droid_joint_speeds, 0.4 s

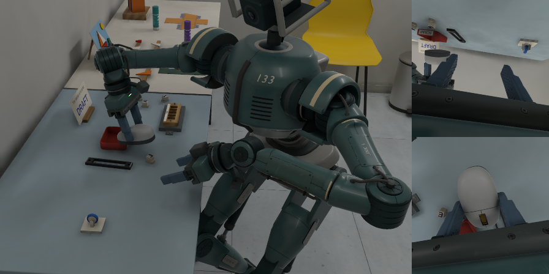R joints 74 54 -57 118 -74 104 -55, 360 -187 892, -15 23 -96, 86 51 -1, 57. L joints 78 58 -82 134 -112 35 -162, 395 31 892, 36 -79 -50, 91 41 0, 74. Torso joints 244. Base. Camera 1014 803 1585, -58 -63 -52, -74 67 3

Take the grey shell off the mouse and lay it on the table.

[0.07, -0.77, -0.21, -0.55, -0.29, -0.19, 0.30, 0.57, -0.01, -0.01, 0.00, 0.00, -0.01, 0.00, 0.00, 0.33, 0.003, 0.000, 0.000, 0.000]
